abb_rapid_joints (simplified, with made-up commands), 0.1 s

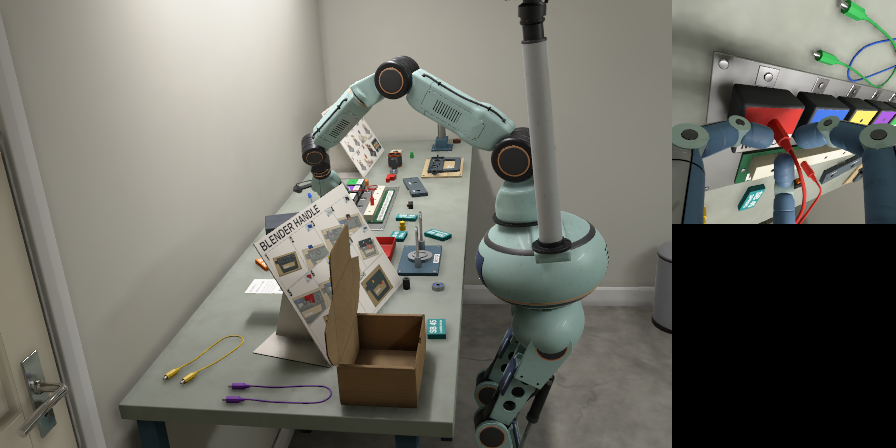R joints 15 47 81 -39 50 113, 549 -277 931, -6 -50 -86, -18 -84 50, 21, tips 0 -18 133, 16 9 133, -16 9 133. Torso joints 306. Base. Camera 63 1757 1629, 22 -91 -34, -98 -20 -9
MoveAbsJ [14.7,46.5,80.9,-38.8,49.6,113.2], v10, fine, tool0;
g_MoveTo 20.9;
Set_thumb [0.0,-18.5,132.6];
Set_index [16.0,9.4,132.9];
Set_middle [-15.9,9.3,132.9];
Set_torso [305.8];
Set_base [0.0,0.0,0.0];

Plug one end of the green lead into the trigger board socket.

MoveAbsJ [14.7,46.2,81.0,-38.7,49.9,112.9], v20, fine, tool0;
g_MoveTo 21.7;
Set_thumb [0.0,-20.9,132.6];
Set_index [17.9,10.4,132.9];
Set_middle [-17.4,10.3,132.6];
